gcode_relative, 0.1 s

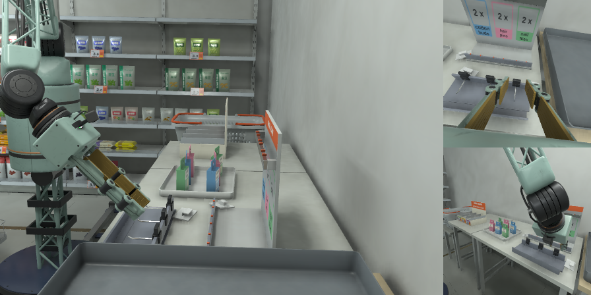R 570 -835 120, 71 0 -71, 0 -100 0, 50. Base. Camera 779 -1722 458, -2 97 -22, 100 2 2

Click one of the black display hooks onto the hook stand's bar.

G91 G1 X3.1 Y-0.2 Z-3.5
